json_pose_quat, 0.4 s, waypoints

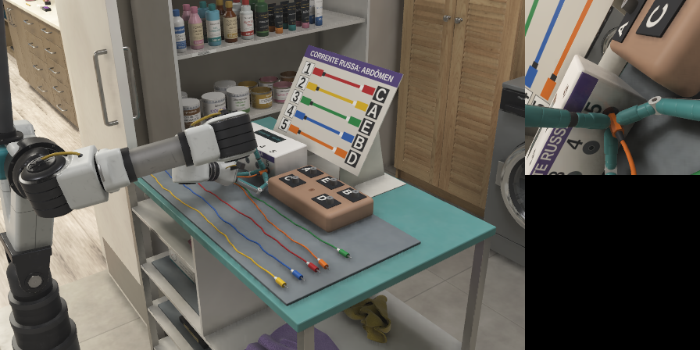R 722 -30 41, 95 4 -32, -31 -1 -95, 9, tips 0 -9 164, 11 5 166, -10 4 167. Base. Camera -176 -1384 832, 49 75 -44, 83 -56 -4
{"arm": {"position": [0.722, -0.030, 0.041], "rotation": [0.423, -0.585, 0.562, -0.404], "gripper": 0.009, "thumb": [0.000, -0.009, 0.164], "index": [0.011, 0.005, 0.166], "middle": [-0.010, 0.004, 0.167]}, "base": [0.000, 0.000, 0.000]}

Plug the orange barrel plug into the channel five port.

{"arm": {"position": [0.717, -0.030, 0.039], "rotation": [0.430, -0.598, 0.548, -0.397], "gripper": 0.021, "thumb": [0.000, -0.016, 0.167], "index": [0.014, 0.009, 0.167], "middle": [-0.014, 0.009, 0.167]}}
